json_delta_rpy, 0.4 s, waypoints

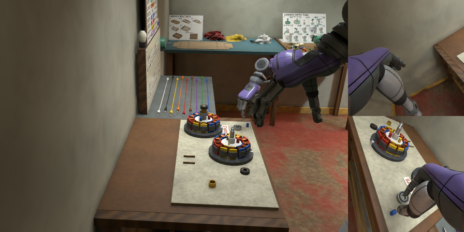R 313 -567 79, 1 1 -100, 78 62 1, 14, tips 15 26 125, 15 67 125, 6 44 74, -10 40 66. L 420 242 414, 0 0 -100, -100 0 0, 96, tips 15 12 123, 21 -106 124, 4 -106 125, -13 -107 122. Base. Camera 645 870 684, 0 -92 -39, -100 0 1

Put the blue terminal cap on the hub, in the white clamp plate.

{"right": {"position": {"x": -7.2, "y": -12.5, "z": -26.0}, "rotation": {"roll": -0.3, "pitch": 0.3, "yaw": 2.5}, "thumb": {"thumb_x": -0.1, "thumb_y": -0.4, "thumb_z": 0.0}, "index": {"index_x": 0.8, "index_y": -0.1, "index_z": 0.3}, "middle": {"middle_x": -0.1, "middle_y": 0.1, "middle_z": 0.2}, "ring": {"ring_x": 0.0, "ring_y": -0.2, "ring_z": -0.7}}, "left": {"position": {"x": 0.7, "y": -0.2, "z": 0.8}, "rotation": {"roll": 0.1, "pitch": 0.1, "yaw": 0.1}}, "base": {"forward": -0.1, "left": -0.2, "turn_left": 0.0}}
